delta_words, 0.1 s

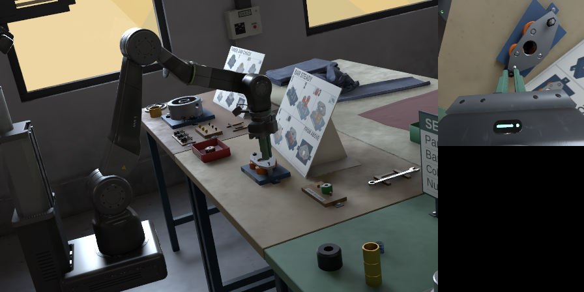R 52 607 1588, 0 100 0, 50 0 87, 12. Base. Camera 697, -6 33 94, 99 17 0

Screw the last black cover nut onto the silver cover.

R right 3 down 10 away 9 ccw 3 close 12 B500500500
